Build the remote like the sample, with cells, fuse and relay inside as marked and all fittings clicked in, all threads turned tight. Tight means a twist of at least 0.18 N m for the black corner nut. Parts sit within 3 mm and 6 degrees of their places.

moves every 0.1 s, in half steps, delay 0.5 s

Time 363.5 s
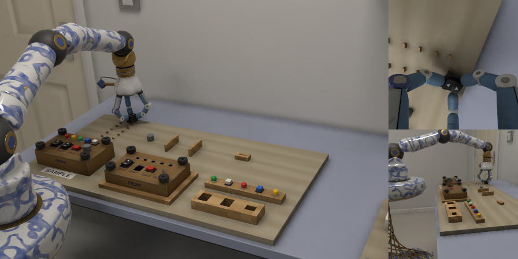C526 R433684653500600500570500572029t500476632i519511633m481511633e397600583

R500490500
R500484500
R500484500
hold
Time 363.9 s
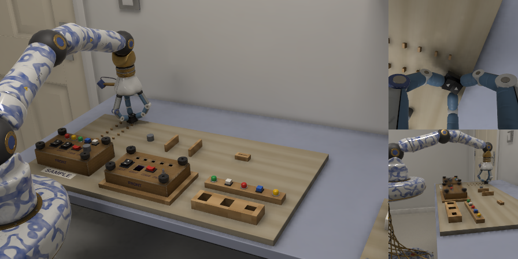C526 R433684653500600500570500572029t500476632i519510632m481510632e397600583

hold
hold
R500470496
R502444487500498500500
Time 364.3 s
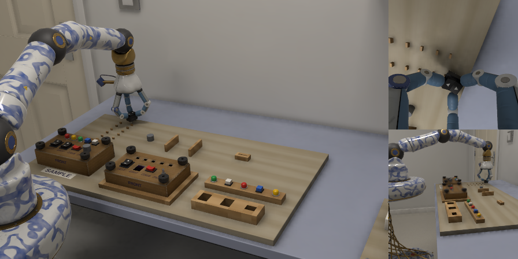C526 R433681653500600500570500572029t500476632i519510633m481510633e397599583

R506434465498496501500
R509440441498496501500
R512456419498494501500
R514472407498492501500
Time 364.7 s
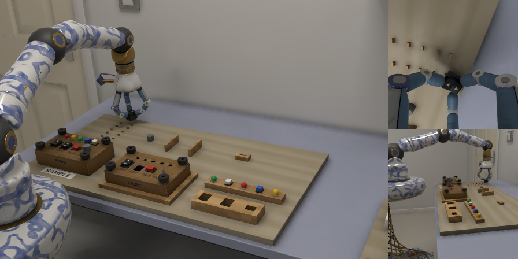C526 R433680653500600500570500572029t500476632i519510633m481510633e397599583

R515486399496492502500
R516494394496492502500e490436451
R517496391498494501500e492444450
R517498391496494502500
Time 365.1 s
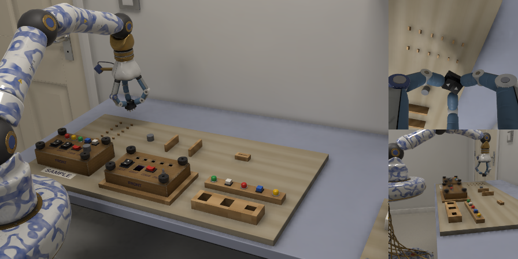C526 R435667644500600500568500574029t500476632i519510633m481510633e395586578

R517500391496492502500
R517500391496492502500
R516498390496492502500
R517500391496492502500
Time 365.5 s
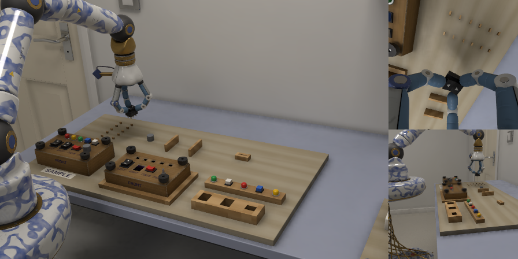C526 R437664624499600499564501577026t500478631i518509632m481509633e392569566

R517500391496492502500
R517498391498492501500
R517498391498492501500
R516504399496492502500
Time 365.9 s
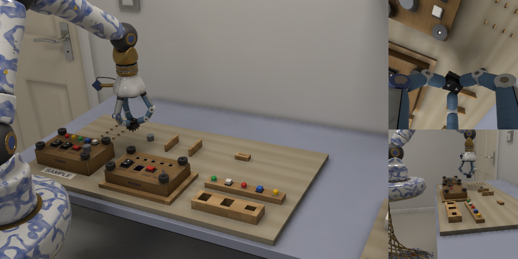C526 R441664598498600498559503581026t500478631i518509632m481509633e392558554

R513520425496494502500
R508534455
R503526480
R502510495
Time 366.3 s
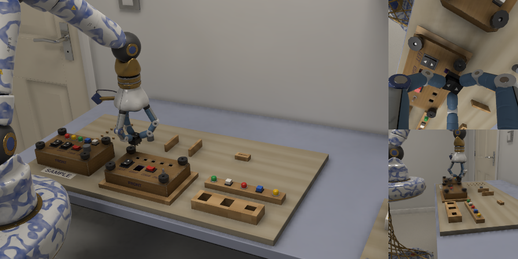C526 R445664574497600498553504585026t500478631i518509632m481509633e394551542

hold
hold
hold
hold
